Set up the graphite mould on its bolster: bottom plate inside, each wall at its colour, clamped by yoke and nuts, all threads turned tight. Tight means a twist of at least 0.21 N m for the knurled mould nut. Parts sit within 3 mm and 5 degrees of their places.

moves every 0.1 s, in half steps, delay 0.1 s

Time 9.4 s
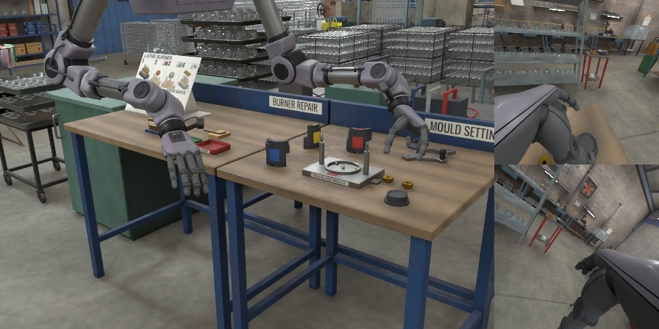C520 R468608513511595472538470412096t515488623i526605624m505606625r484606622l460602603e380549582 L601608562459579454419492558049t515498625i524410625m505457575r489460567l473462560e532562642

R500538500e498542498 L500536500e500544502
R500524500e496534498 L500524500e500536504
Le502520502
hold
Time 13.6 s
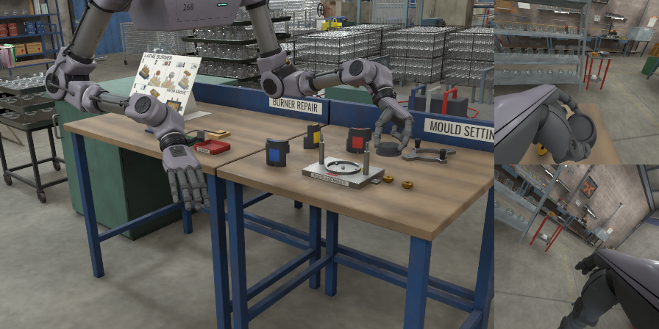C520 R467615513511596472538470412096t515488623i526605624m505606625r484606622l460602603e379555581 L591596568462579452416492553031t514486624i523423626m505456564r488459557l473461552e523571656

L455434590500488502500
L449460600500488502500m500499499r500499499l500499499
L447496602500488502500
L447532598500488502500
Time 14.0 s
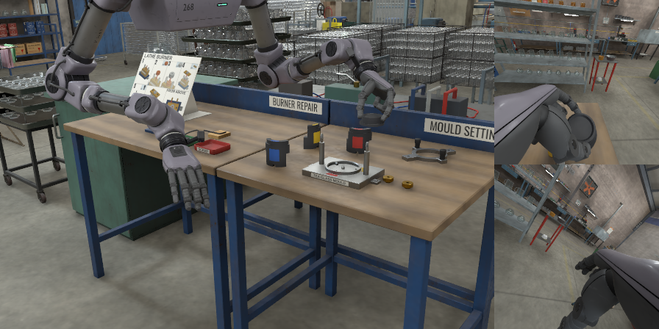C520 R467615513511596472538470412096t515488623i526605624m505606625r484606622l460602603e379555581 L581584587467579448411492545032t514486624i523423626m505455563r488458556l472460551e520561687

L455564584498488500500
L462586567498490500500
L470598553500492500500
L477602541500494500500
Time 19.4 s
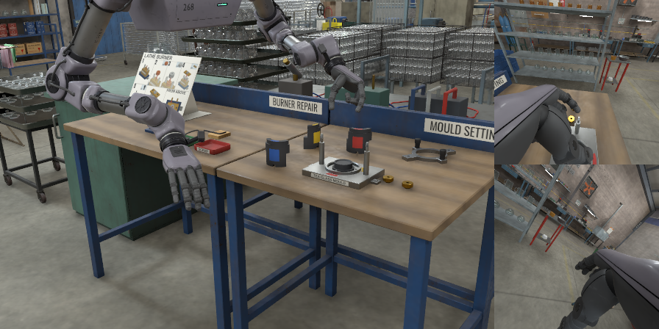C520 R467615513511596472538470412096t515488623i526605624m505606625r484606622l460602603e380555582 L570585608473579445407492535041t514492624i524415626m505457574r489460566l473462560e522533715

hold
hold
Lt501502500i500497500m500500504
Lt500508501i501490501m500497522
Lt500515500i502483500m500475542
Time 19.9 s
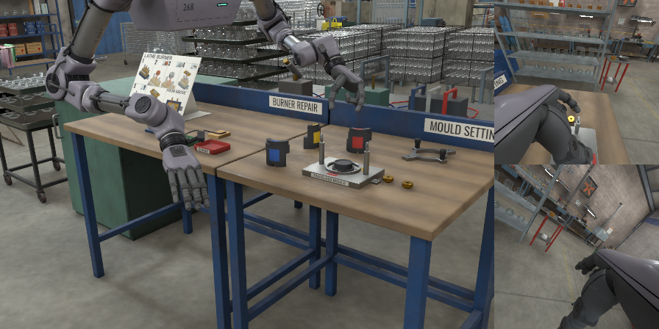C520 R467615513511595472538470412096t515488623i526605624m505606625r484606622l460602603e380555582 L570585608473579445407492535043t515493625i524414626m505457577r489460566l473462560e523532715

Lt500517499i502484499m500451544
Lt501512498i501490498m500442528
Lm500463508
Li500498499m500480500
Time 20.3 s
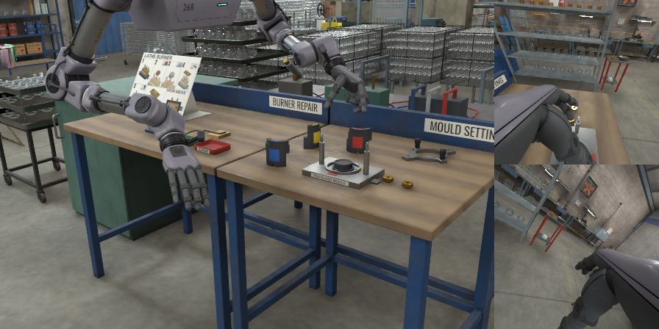C520 R467615513511595472538470412096t515488623i526605624m505606625r484606622l460602603e380555582 L570585608473579445407492535096t515511623i526395625m505405626r489460566l473462560e523532715

hold
hold
B497503500
B491508500
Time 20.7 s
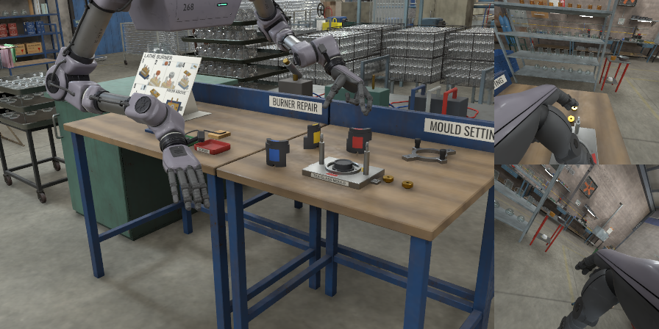C520 R467615513511595472538470412096t515488623i526605624m505606625r484606622l460602603e380555582 L570585608473579445407492535096t515512623i525399626m505394625r489460566l473462560e523533716

B483515500
B476521500
B470527500
B464532500
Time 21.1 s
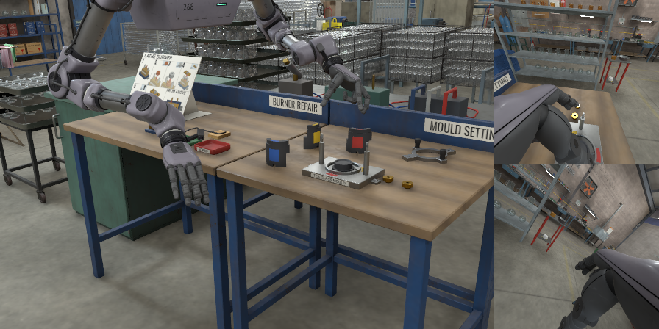C520 R466615523511596472538470412096t515488623i526605624m505606625r484606622l460602603e378555594 L569585618473579445407492535096t515512623i525399626m505394625r489460566l473462560e521533728

B458537500
B454540500
B450544500
B448546500
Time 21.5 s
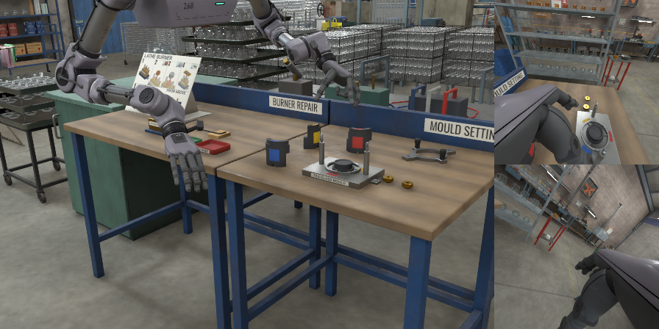C520 R464615546511596472538470412096t515488623i526605624m505606625r484606622l460602603e375555618 L566585641473579445407492535096t515512623i525399626m505394625r489460566l473462560e518532752

B446548500
B444549500
B444549500
B446548500
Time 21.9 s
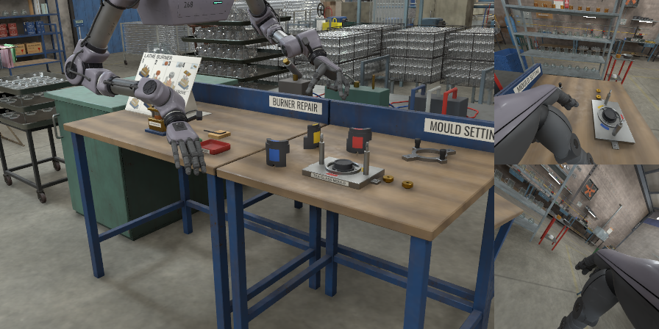C520 R460615576511596472538470412096t515488623i526605624m505606625r484606622l460602603e372555648 L563585671473579445407492535096t515512623i525399626m505394625r489460566l473462560e515532782

B447547500
B451544500
B455540500
B459535500
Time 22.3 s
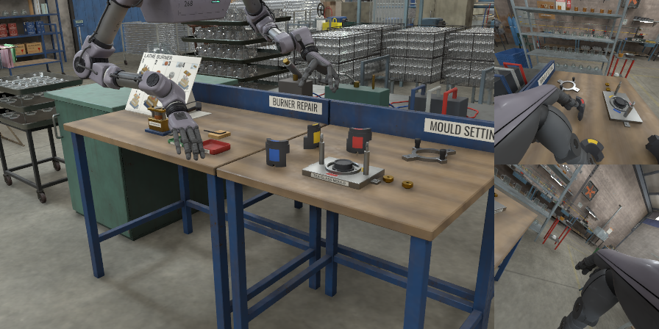C520 R457615604511596473538471412096t515488623i526605624m505606625r484606622l460602603e369555675 L559585699473579445407492535096t515512623i525399626m505394625r489460566l473462560e512532809

B463532500
B470526500
B477521500
B484515500
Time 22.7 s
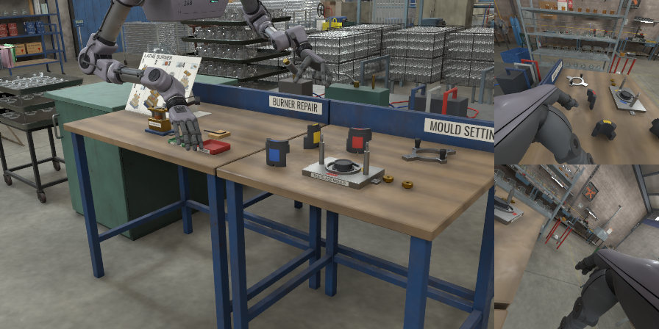C520 R454615623511596472538470412096t515488623i526605624m505606625r484606622l460602603e366555693 L557585718473579445407492535096t515512623i525399626m505394625r489460566l473462560e509532827

B491509500
hold
hold
hold
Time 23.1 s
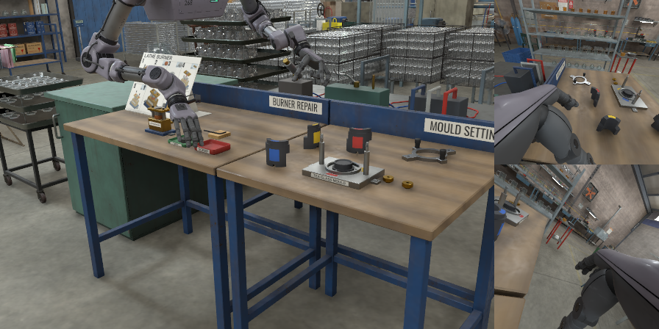C520 R454615628511595472538470412096t515488623i526605624m505606625r484606622l460602603e366555696 L557585723473579445407492535096t515512623i525399626m505394625r489460566l473462560e509532830

hold
hold
hold
hold
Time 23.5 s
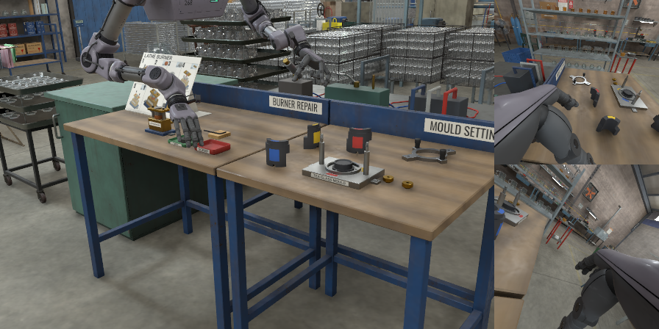C520 R454615627511595472538470412096t515488623i526605624m505606625r484606622l460602603e366555696 L557585722473579445407492535096t515512623i525399626m505394625r489460566l473462560e509533830

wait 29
Lt500497501i500498499m500501500
L504506492498502500500t500492501i500501499m500505500
L505512480496506500500t500489501i500504499m500508500
L509520462490514502500t500488500i499506499m500510500
L512530448488520502500t499489500i499506499m500511501
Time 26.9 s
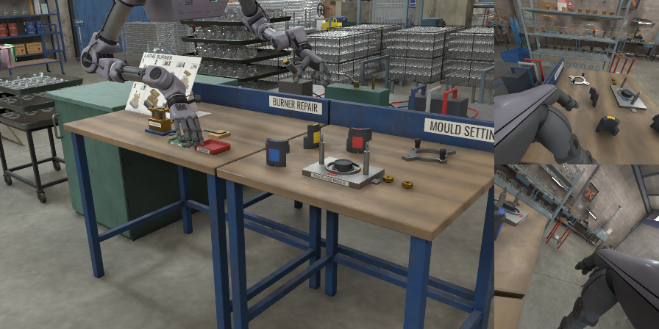C520 R454615627511595472538470412096t515488623i526605624m505606625r484606622l460602603e366555696 L557587720471578444408492538086t516503624i525403627m505400625r489460566l473462560e506541825

L520538431484524503500t499489500i499506499m500511500
L521546415480528505500t500489500i499508500m500511500
L523550405478532507500t500488500i499510500m500511500
L523550405478534509500t500488500i499511500m500511500
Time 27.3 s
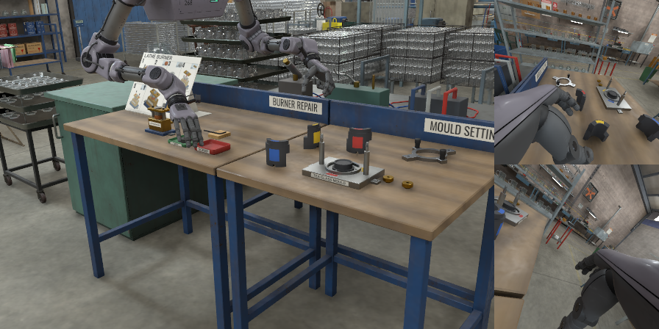C520 R454615627510595472538470412096t515488623i526605624m505606625r484606622l460602603e366555696 L561595705458569441416495555062t515490624i524413626m505413625r489460566l473462560e505560804

L519544415482530509500i499511500m500511500
L516536431486524506500t500498500i499506500m500505500
L512528454490516504500t500498500i500505500m500505500
L509516476494508502500t501500500i500501500m500501500
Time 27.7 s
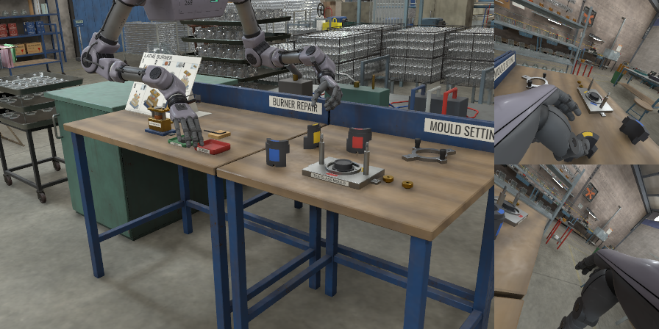C520 R454615627511595472538470412096t515488623i526605624m505606625r484606622l460602603e366555696 L564603688443559443429499571042t515481624i523424626m505424625r489460566l473462560e512567784

L504510488498504500500t501493499i500504499m500504499r500500499l500500499
L502506494500502500500t500499500i500502500m500501500r500500501l500501500
Lt500496499i500504499m500503499r500500499
Lt499502500i500500501m500500501r500500501l500500501
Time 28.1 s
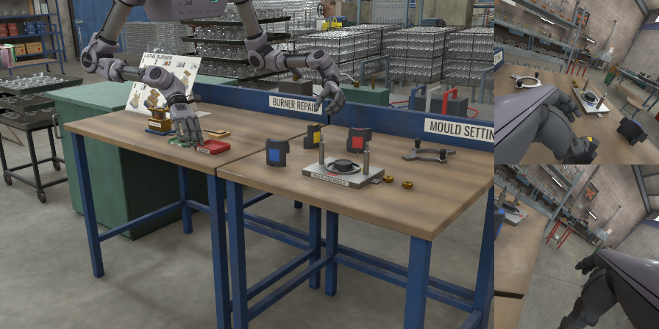C520 R454615627511595472538470412096t515488623i526605624m505606625r484606622l460602603e366555696 L564605685440557444431500573035t515477624i523427625m505427625r489460566l473463559e513568781

L500500500500500500500i500499500
Lt500503501
L498502498
L488512490
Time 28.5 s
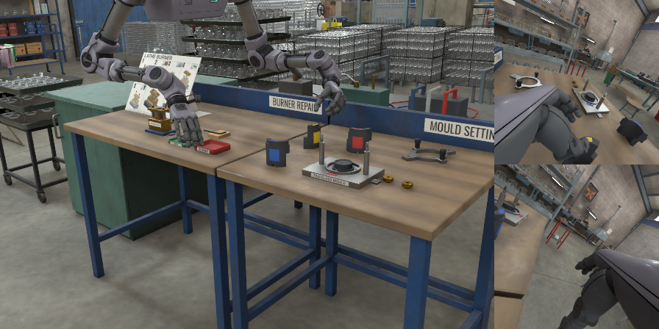C520 R454615627511595472538470412096t515488623i526605624m505606625r484606622l460602603e366555696 L564605685440557444431500573037t515479624i523427625m505427626r489460566l473462560e513568780

L477526483
L473538477
L475546477
L481546483
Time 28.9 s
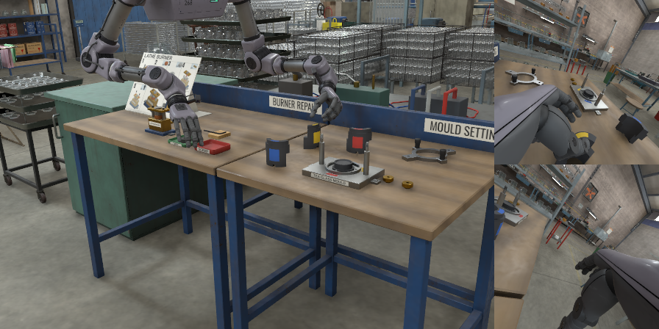C520 R454615627511595472538470412096t515488623i526605624m505606625r484606622l460602603e366555696 L560612681440557444431500573038t515480625i523427625m505427626r489460566l473462560e508571775

L488542488
L494532496
L498522498
L500514500
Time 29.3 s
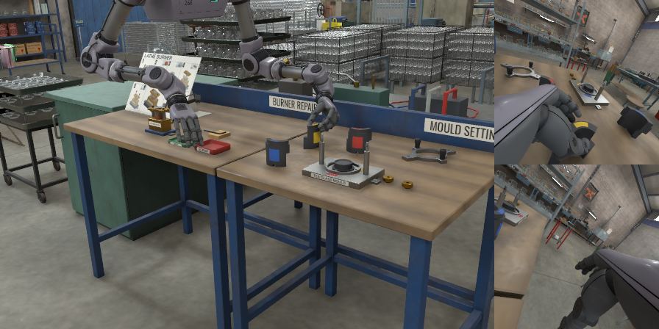C520 R454615627511595472538470412096t515488623i526605624m505606625r484606622l460602603e366555696 L558619679440557444432500573038t515480625i523427625m505427626r489460566l473462560e507572771

L500508500
hold
hold
Lt500495500i500503500m500504500
Lt500492500i499506500m500508500
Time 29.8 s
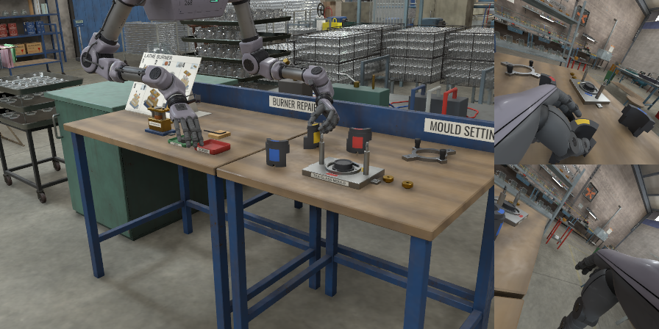C520 R454615627511595472538470412096t515488623i526605624m505606625r484606622l460602603e366555696 L558620679440557444431500573036t515479625i523427625m505428626r489460566l473462560e507572771

Lt500489500i499509500m500511500
Lt500489500i499511500m500511500
Lt500495500i499510500m500506500
Li500505500m500499499
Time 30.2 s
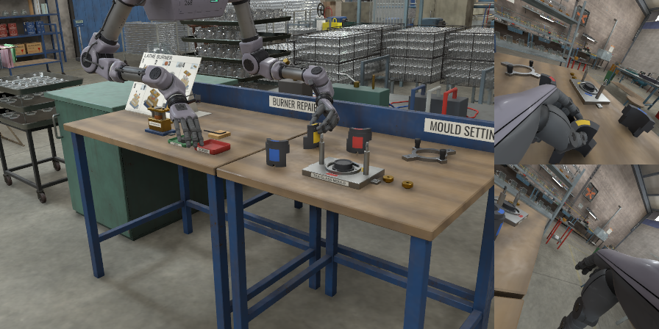C520 R454615627511595472538470412096t515488623i526605624m505606625r484606622l460602603e366555696 L558620679440557444431500573015t515468625i522438626m505438627r489460566l473462560e507572771

Lt501491497i500503499m500506497r500500499l500500499
Lt503475490i499510496m500514494r500500497l500500497
Lt505463482i499517493m500520491
Lt505461479i498520491m500521489r500500497
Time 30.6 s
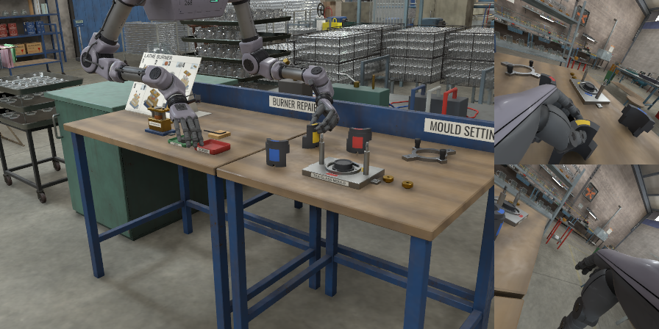C520 R454615627511595472538470412096t515488623i526605624m505606625r484606622l460602603e366555696 L558620679440557444431500573012t515466624i522439625m505439626r489460564l473462558e507572771

L500488500t505462480m500521489r500500497l500500498
L500466500t505464481l500500498
L500438500t505466483i499518492m500520490r500500497l500500498
L502414500t505468485i499517493m500519491r500500497l500500498
